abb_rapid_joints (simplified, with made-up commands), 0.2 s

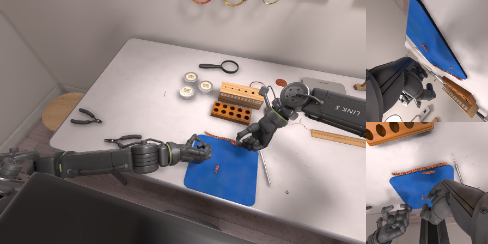R joints 81 40 -107 93 -54 69 -81, 401 -67 832, -59 78 -23, -4 -31 -95, 3, tips 14 28 91, 15 51 92, 5 37 62, -8 34 55, -18 33 50. L joints 13 49 -62 130 0 -22 -62, 388 27 813, 93 -30 -20, 35 89 28, 8, tips 15 -24 90, 15 -54 91, 5 -37 62, -8 -34 55, -18 -33 50. Torso joints 668. Camera 120 20 1324, 52 15 -84, 28 -96 0
T_ROB_R: MoveAbsJ [81.4,39.7,-106.9,92.5,-53.9,69.4,-81.1], v10, fine, tool0;
T_ROB_R: g_MoveTo 3.0;
T_ROB_R: Set_thumb [14.1,28.3,90.8];
T_ROB_R: Set_index [15.1,51.0,91.9];
T_ROB_R: Set_middle [4.8,36.7,62.3];
T_ROB_R: Set_ring [-8.2,34.0,55.3];
T_ROB_R: Set_little [-18.0,32.6,49.8];
T_ROB_L: MoveAbsJ [12.9,49.2,-61.7,129.5,0.4,-21.8,-61.6], v10, fine, tool0;
T_ROB_L: g_MoveTo 8.3;
T_ROB_L: Set_thumb [14.6,-24.2,90.4];
T_ROB_L: Set_index [14.8,-53.6,91.5];
T_ROB_L: Set_middle [5.2,-36.5,62.3];
T_ROB_L: Set_ring [-8.2,-33.5,55.3];
T_ROB_L: Set_little [-18.3,-32.8,49.6];
Set_torso [667.7];

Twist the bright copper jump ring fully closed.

T_ROB_R: g_MoveTo 2.5;
T_ROB_R: Set_thumb [14.2,28.4,90.8];
T_ROB_R: Set_index [15.0,51.2,91.9];
T_ROB_R: Set_middle [4.7,36.7,62.4];
T_ROB_R: Set_ring [-8.2,33.5,55.3];
T_ROB_R: Set_little [-18.0,32.7,49.5];
T_ROB_L: MoveAbsJ [10.7,46.0,-58.8,130.2,2.5,-29.8,-55.9], v80, fine, tool0;
T_ROB_L: g_MoveTo 4.7;
T_ROB_L: Set_thumb [14.7,-26.2,90.4];
T_ROB_L: Set_index [15.3,-49.5,90.5];
T_ROB_L: Set_middle [5.2,-36.7,62.2];
T_ROB_L: Set_ring [-8.2,-33.6,55.4];
T_ROB_L: Set_little [-18.2,-32.9,49.1];
